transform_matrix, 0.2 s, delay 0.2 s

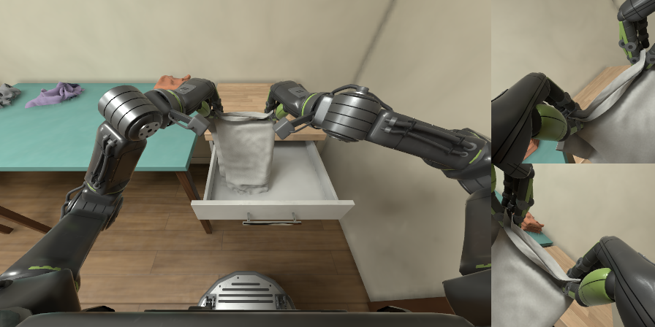R 501 -64 1011, 52 25 -81, 74 34 58, 0, tips 16 38 125, 20 50 126, 4 48 126, -12 47 122, -28 49 109. L 502 78 1017, 53 -25 -81, -74 34 -58, 0, tips 14 -39 125, 22 -52 126, 4 -51 126, -13 -47 122, -27 -49 109. Base. Head 0 48. Camera 101 0 1253, 67 0 -74, 0 -100 0
right matrix: -0.424 0.738 0.525 0.501 0.906 0.342 0.250 -0.064 0.005 0.581 -0.814 1.011; gripper: 0.000; thumb: 0.016 0.038 0.125; index: 0.020 0.050 0.126; middle: 0.004 0.048 0.126; ring: -0.012 0.047 0.122; little: -0.028 0.049 0.109
left matrix: -0.417 -0.741 0.526 0.502 -0.909 0.337 -0.246 0.078 0.005 -0.581 -0.814 1.017; gripper: 0.000; thumb: 0.014 -0.039 0.125; index: 0.022 -0.052 0.126; middle: 0.004 -0.051 0.126; ring: -0.013 -0.047 0.122; little: -0.027 -0.049 0.109
base: 0.000 0.000 0.000
head: 0.001 0.837

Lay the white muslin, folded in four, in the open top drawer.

right matrix: -0.420 0.747 0.515 0.537 0.907 0.347 0.238 -0.066 -0.001 0.567 -0.824 0.986; thumb: 0.017 0.058 0.117; index: 0.020 0.038 0.121; middle: 0.004 0.042 0.123
left matrix: -0.417 -0.746 0.518 0.538 -0.909 0.342 -0.239 0.080 0.001 -0.571 -0.821 0.992; thumb: 0.016 -0.061 0.117; index: 0.020 -0.038 0.120; middle: 0.005 -0.045 0.123
